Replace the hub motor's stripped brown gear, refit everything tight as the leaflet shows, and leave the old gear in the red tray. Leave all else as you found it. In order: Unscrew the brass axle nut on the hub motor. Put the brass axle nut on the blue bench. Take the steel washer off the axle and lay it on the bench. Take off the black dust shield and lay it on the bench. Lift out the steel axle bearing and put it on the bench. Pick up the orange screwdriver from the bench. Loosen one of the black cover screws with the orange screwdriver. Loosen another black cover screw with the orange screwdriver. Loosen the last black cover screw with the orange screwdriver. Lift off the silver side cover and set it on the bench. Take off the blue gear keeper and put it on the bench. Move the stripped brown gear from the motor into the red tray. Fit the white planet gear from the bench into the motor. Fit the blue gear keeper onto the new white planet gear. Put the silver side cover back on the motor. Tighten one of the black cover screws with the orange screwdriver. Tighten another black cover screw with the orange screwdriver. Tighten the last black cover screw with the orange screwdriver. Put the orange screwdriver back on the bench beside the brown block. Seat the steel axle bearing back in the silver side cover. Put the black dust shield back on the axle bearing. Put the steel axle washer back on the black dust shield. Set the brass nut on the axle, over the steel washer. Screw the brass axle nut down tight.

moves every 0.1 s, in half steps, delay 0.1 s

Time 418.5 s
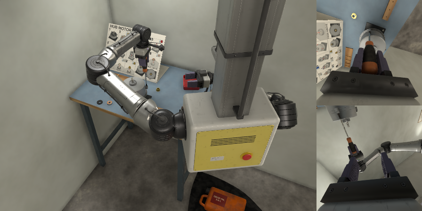C544 R528728536400500490510500400056e645753508 L473716560500600500456500410029e429675491

L501504501500616500500
L501504501500620500500
L503504500500620500500e500508503
L501504499500620500500
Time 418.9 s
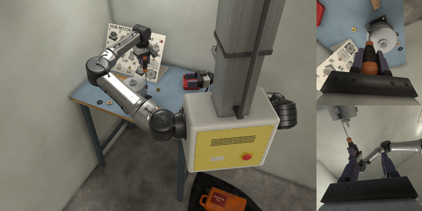C544 R528728536400500490510500400056e645753508 L473716560500600500404500473029e429676492

L501504499500622500500
L501504499500622500500e499510501
L501504499500622500500
L501504499500622500500
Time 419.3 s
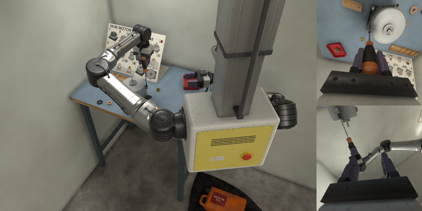C544 R528728536400500490510500400056e645753508 L473716560500600500417500556029e428678492

L501504499500622500500e499508501
L501504499501622501500
L501504499501622501500
L500504500500622500500e499506499
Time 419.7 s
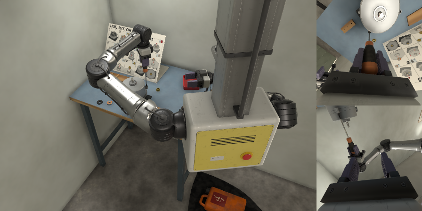C544 R528728536400500490510500400056e645753507 L474716559500600500489500599029e428680492

L499504499500620500500
L499504499501622501500
L499504499503622500500e497508500
L499504499500622500500
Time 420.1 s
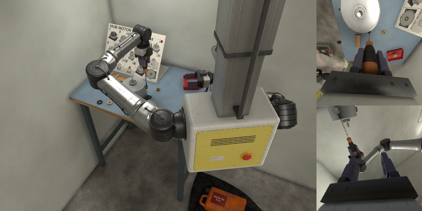C544 R528728536400500490510500400056e645753508 L473716559500600500569500573029e428681492

L500504500500622500500
L500504500500622500500e497508497
L500504500501620499500
L497504500501612499500
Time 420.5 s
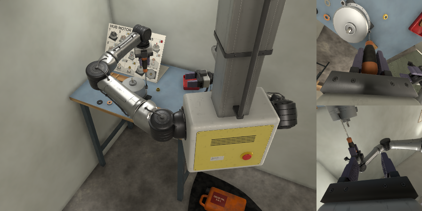C544 R528728536400500490510500400056e645753508 L473716559500600500600500495029e428683493

L500504500501574499500
hold
L501504501500506500500
hold
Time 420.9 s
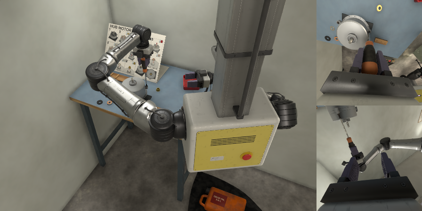C544 R528728536400500490510500400056e645753508 L473716559500600500593500464029e428684493

hold
L501498499503498500500
L501492499503488500500
L501490501500448500500e503486500
